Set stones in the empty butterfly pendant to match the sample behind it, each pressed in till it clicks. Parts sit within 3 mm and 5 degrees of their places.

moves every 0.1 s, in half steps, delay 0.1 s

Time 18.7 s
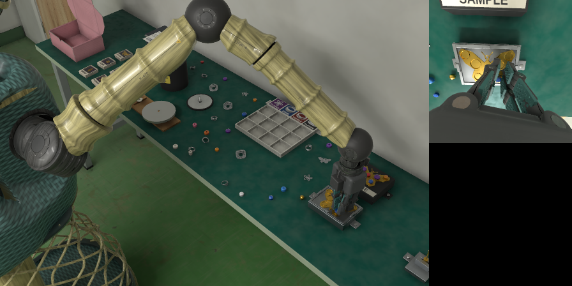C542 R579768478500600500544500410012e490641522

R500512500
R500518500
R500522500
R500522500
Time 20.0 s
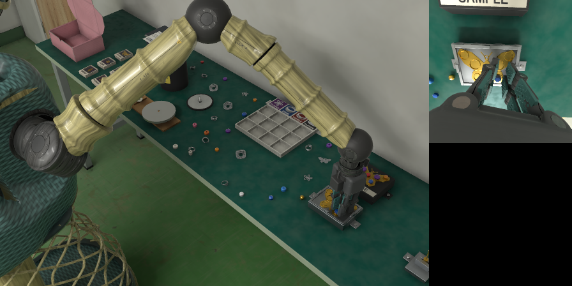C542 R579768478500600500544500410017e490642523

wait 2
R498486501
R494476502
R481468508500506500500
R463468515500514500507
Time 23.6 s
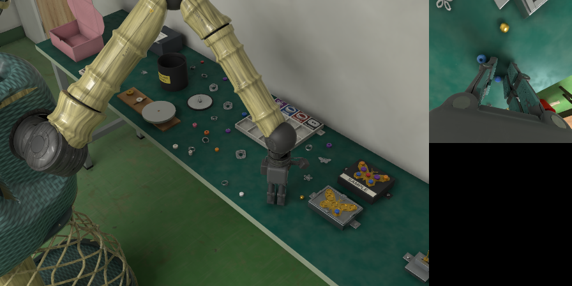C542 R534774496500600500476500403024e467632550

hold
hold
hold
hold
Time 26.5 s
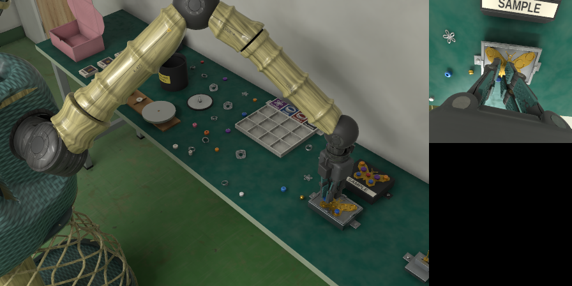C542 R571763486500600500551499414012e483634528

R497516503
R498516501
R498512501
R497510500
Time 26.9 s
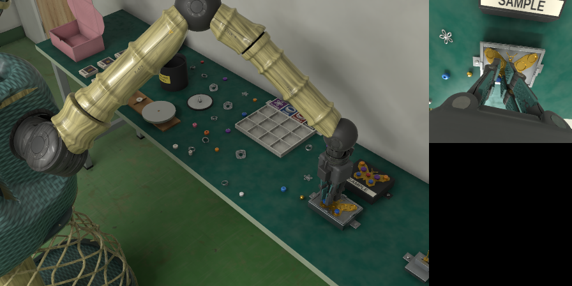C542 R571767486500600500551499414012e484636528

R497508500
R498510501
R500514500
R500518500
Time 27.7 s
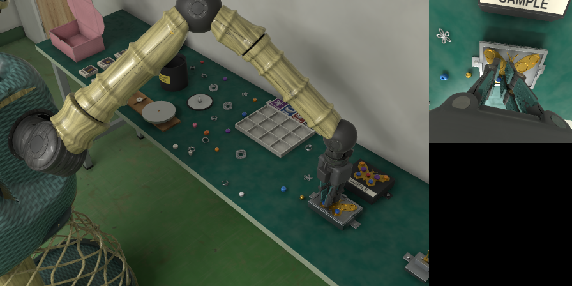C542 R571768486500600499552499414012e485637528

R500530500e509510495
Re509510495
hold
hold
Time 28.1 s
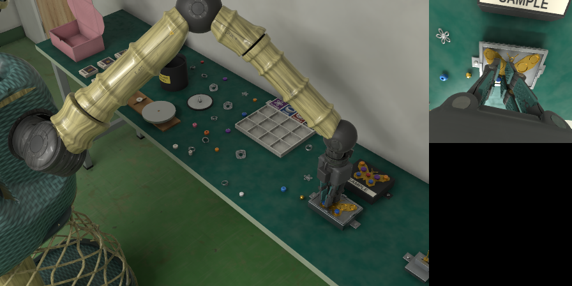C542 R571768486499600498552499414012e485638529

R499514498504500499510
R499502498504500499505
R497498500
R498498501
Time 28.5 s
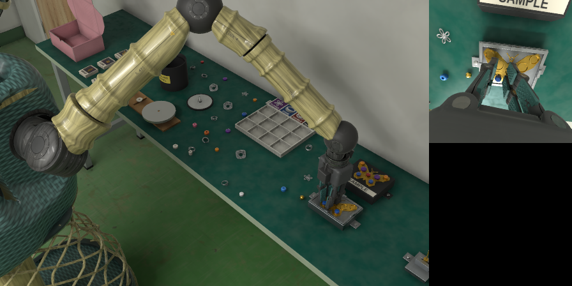C542 R571768486500600500552500414016e484636527

hold
hold
hold
hold
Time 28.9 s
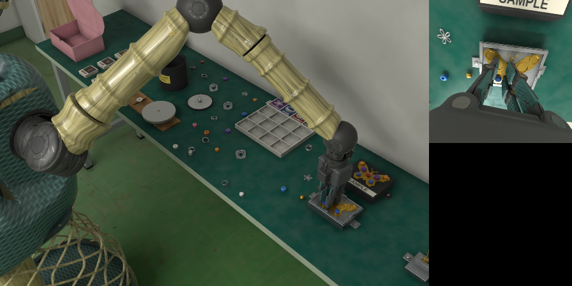C542 R571768486500600500552500414017e485636527

hold
R498488504
R493478511
R482476532499504498500e475488536
R471480557499510498519
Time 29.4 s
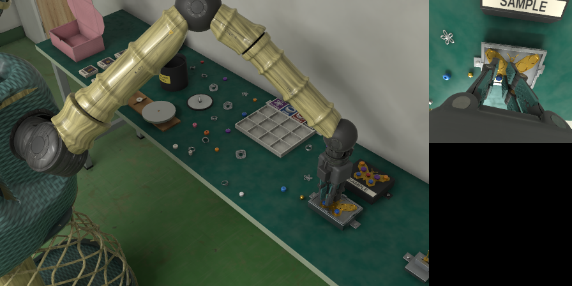C542 R570765488500600500551500414017e482634530

R462486577498514501500
R457492584500516503500
R454496586500518500500e454496571
R454500589500520500500e450500574
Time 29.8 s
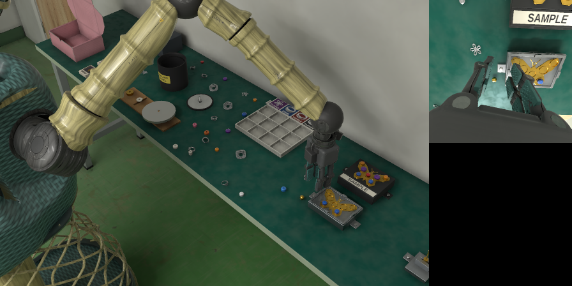C542 R562763505500600500541500409036e472632545

R457500589500518500500e450502569
R457498586501518502500e449504564
R455498588501518502500e448504563
R457498589500518500500e447506561
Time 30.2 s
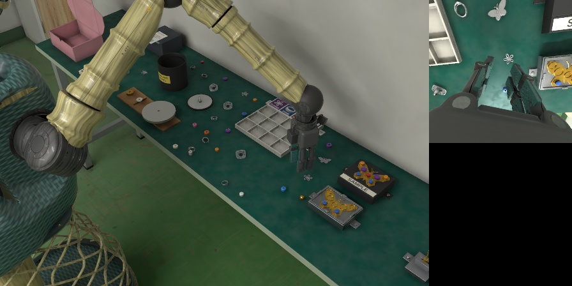C542 R552762527500600500526500403036e460633560

R457498586500518500500e445508560
R455500588501520502500e444512558
R455500588501518502500
R457500586498518501500
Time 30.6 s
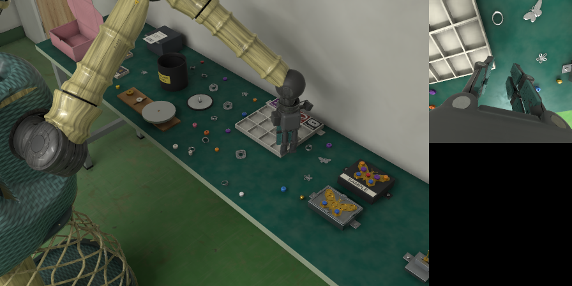C542 R543762544500600500513500401036e447635573

R457498586500518500500e439516552
R455500588501518502500e445502534
R455500588501520502500e461478503
R458498585500518500500e473464483
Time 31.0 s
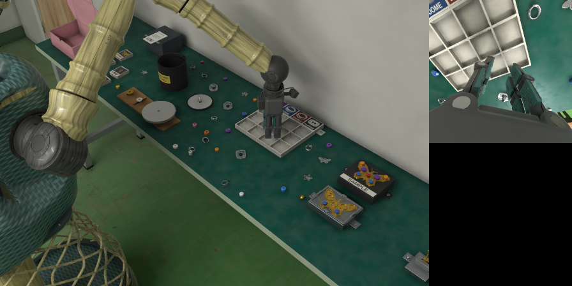C542 R533763566500600500497500400036e435635580

R457496586500518500500e478462479
R457496586500518500500e484466480
R457498586501518502500e488472482
R458500585501518502500e491478482
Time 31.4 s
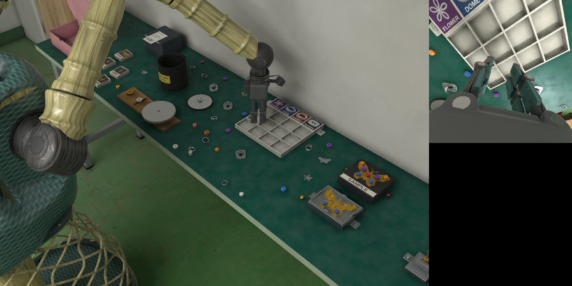C542 R525762583500600499485499401036e431628577

R457498589500520500500e493480482
R455498588500520500500e488488494
R457498586501518502500e490494500
R457500586501518502500e497494497
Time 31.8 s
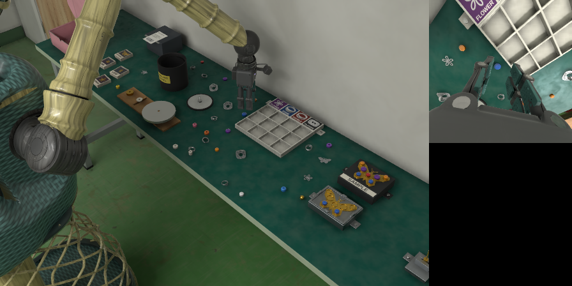C542 R514762605500600499469499405036e428625576

R457498586502518499500e499496496
R457498586502518499500e497502503
R457498586501518502500e501506504
R457500586501518502500e502510509
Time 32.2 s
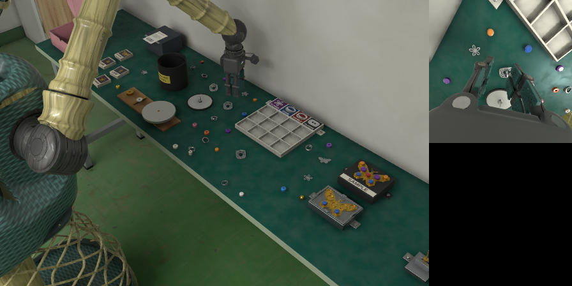C542 R505762625500600499456500410036e427626576

R457500586500520500500e503510510
R457498586500520500500e506512511
R457498586500518500500e506516511
R457502586501518502500e512520511
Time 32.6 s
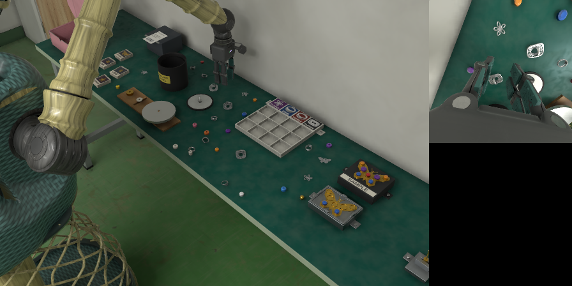C542 R497762642500600499445499417036e427629579

R457500586503518500500e509522514
R458498585502518499500e507524518
R456500585500518500500e508530522
R458500585500518500500e506532523
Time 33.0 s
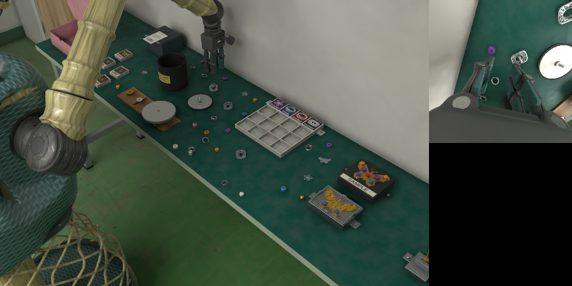C542 R487762661500600499434499425036e429635584

R464504576500516500500e509534521
R469506566503514500500e506532521
R475512551503510500500e508530517
R481514536e516526510
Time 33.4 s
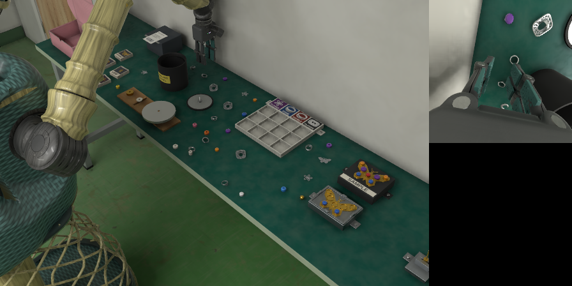C542 R479763679500600500425500434036e430643589

R488516520e515518506
R498512507
R500508500
hold
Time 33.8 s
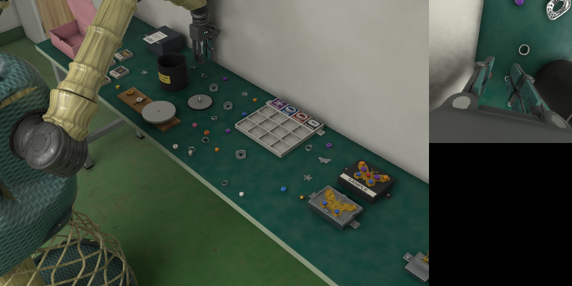C542 R478766682500600500425500434036e432645590

hold
R499500498
hold
hold
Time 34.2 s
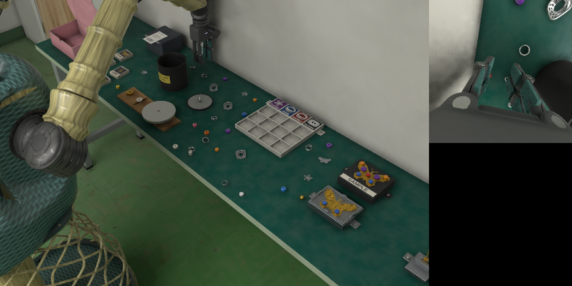C542 R478766682500600500425500434036e432645590

hold
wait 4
R499506508502500499500
R498514520502500496500
R496518524502500496500
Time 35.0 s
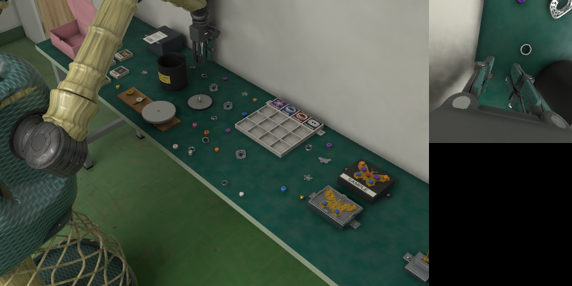C542 R478768683501600501425501434036e432647591

R493518523505500496500e505516509
R497516515e514512501
R501512507502500499500e516510500
R500506503e509504498
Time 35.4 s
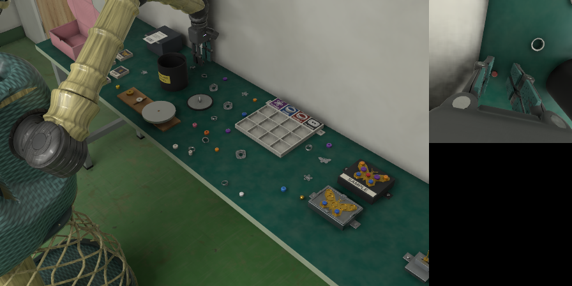C542 R477771687503600502425504434036e433650592

R498502501e502502499
hold
R500498500
hold
hold
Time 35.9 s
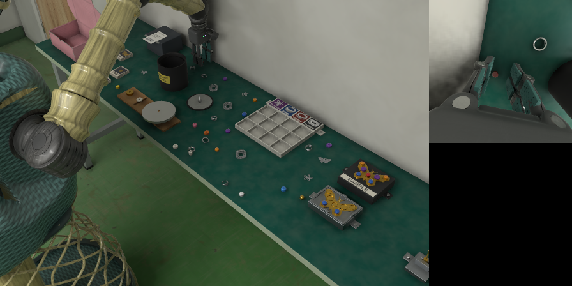C542 R477772687503600503425504434036e434650592

R500502500
R501508502
R501510502
R498510501
R497510500
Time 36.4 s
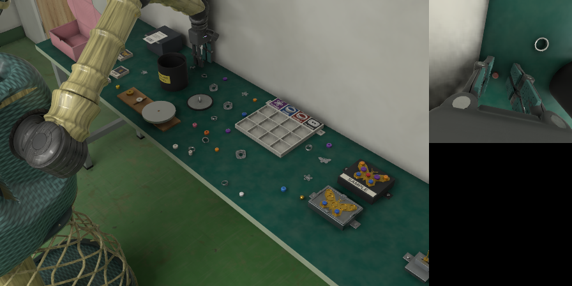C542 R477773688503600503425504434036e434652593

R499512498
R500512500
R500512500
R500500500
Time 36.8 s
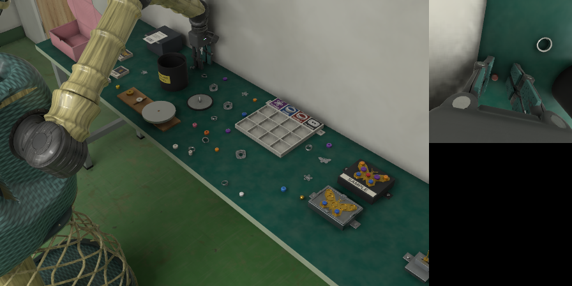C542 R477775687503600503425504434036e434653593

hold
hold
hold
hold
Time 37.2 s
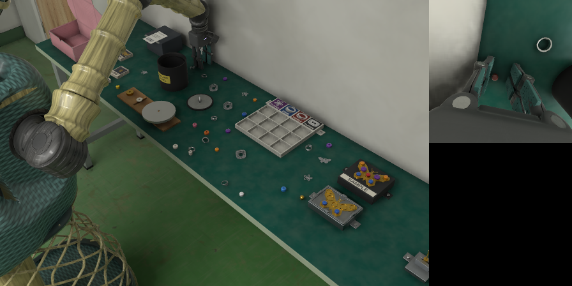C542 R477775687503600503425504434036e434653593

hold
R500498500
hold
hold
R500498500500500500464
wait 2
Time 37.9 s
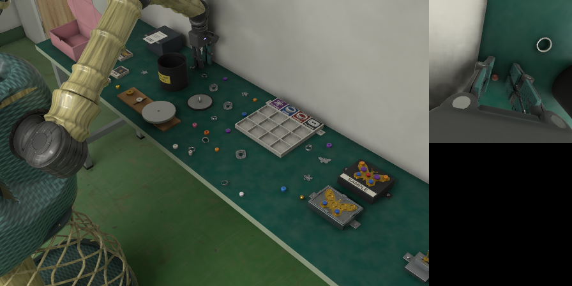C542 R477775687503600503425504434012e434652593

hold
hold
hold
R496488498
R494472492
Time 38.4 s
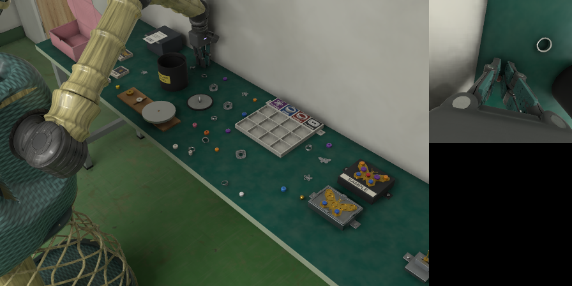C542 R477774687503600503425504434012e434652593

R497456474500498500500
R506452457500494500500
R522460436500492500500
R535474420498490501500
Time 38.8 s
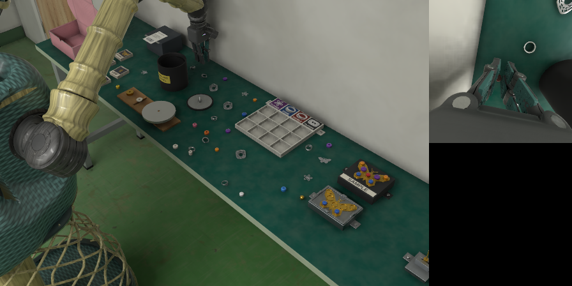C542 R478765680503600503427505432012e434640586

R542486412498490501500
R546492411498490501500e541460443
R545496412498488501500e544466443
R548498413497488500500e541468443
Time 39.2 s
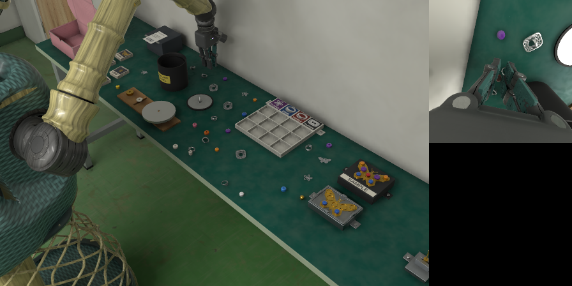C542 R487763661502600503432504426012e442631573

R548498413499490498500
R546496411500490500500
R545496412498490501500
R546496411497488500500
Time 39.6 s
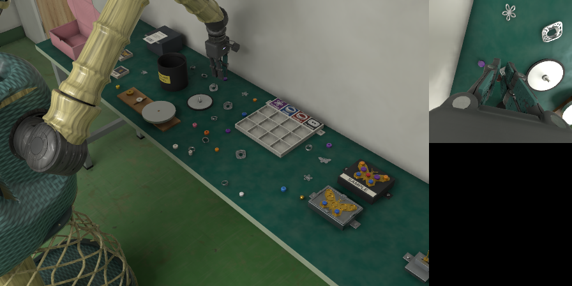C542 R497762641502600503439504421012e451624560

R545498412497488500500e539482437
R546496414498490501500e541484433
R549496411498490501500e537486434
R548496413500490500500e532486435
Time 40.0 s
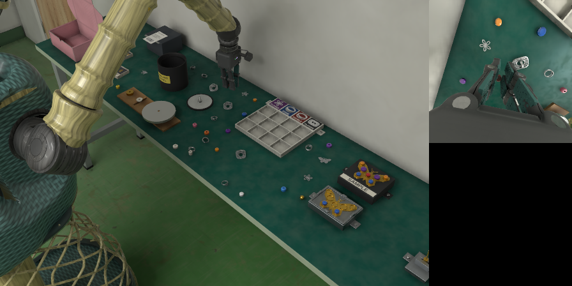C542 R509762619501600503447503415012e459621545

R545498412499488498500e532488435
R545496412499488498500
R546496414498490501500
R546496414498490501500
